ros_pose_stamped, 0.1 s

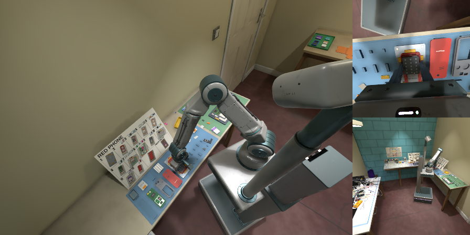R 228 370 38, 0 0 -100, -40 92 0, 44. Base. Camera -121 480 985, 58 -21 -79, -43 -90 -8
pose: {position: {x: 0.2275, y: 0.3702, z: 0.0378}, orientation: {x: 0.202, y: -0.979, z: 0.001, w: 0.003}}
gripper: {position: 0.0436}
base: {forward: 0.0000, left: 0.0000, turn_left: 0.000}

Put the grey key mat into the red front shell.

pose: {position: {x: 0.2275, y: 0.3703, z: 0.0356}, orientation: {x: 0.202, y: -0.979, z: 0.002, w: 0.003}}
gripper: {position: 0.0417}
base: {forward: 0.0001, left: 0.0000, turn_left: 0.000}
